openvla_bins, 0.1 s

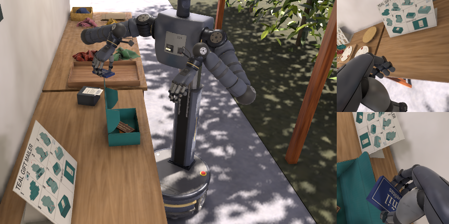R -325 -206 1628, -15 80 58, -58 41 -71, 52, tips 15 12 124, 20 80 125, 4 80 126, -13 76 122, -27 75 109. L 47 -73 1438, -5 85 53, 71 -34 62, 68, tips 15 -5 125, 21 -88 126, 4 -88 126, -13 -89 122, -27 -90 108. Base. Camera 1062, 5 -85 -53

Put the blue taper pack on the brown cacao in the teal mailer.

146 138 125 128 133 130 100 128 128 128 128 128 128 128 128 128 128 128 128 128 128 128 128 128 128 128 128 128 181 128 128 128 128 128 128 128 128 128 128 128 128 128 128 128 128 128 128
